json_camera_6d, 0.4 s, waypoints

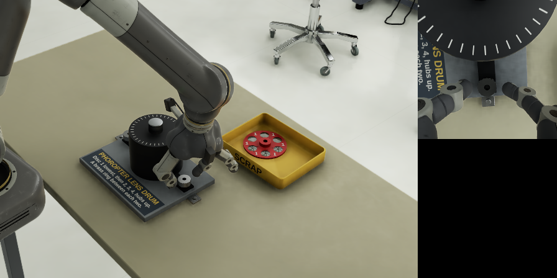R -51 76 1495, -17 62 77, 83 -33 45, 42, tips 0 -34 175, 30 107 170, 0 32 178, -30 107 170. Camera 1043, 3 -78 -62
{"arm": {"position": [-0.051, 0.076, 1.495], "rotation": [-0.529, -0.713, 0.460, 0.832, -0.329, 0.446], "gripper": 0.042, "thumb": [0.000, -0.034, 0.175], "index": [0.030, 0.107, 0.170], "middle": [0.000, 0.032, 0.178], "ring": [-0.030, 0.107, 0.170]}}

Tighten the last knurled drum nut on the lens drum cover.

{"arm": {"position": [-0.051, 0.035, 1.437], "rotation": [-0.528, -0.714, 0.460, 0.832, -0.328, 0.447], "gripper": 0.050, "thumb": [0.000, -0.038, 0.175], "index": [0.030, 0.124, 0.158], "middle": [0.000, 0.036, 0.178], "ring": [-0.030, 0.123, 0.158]}}
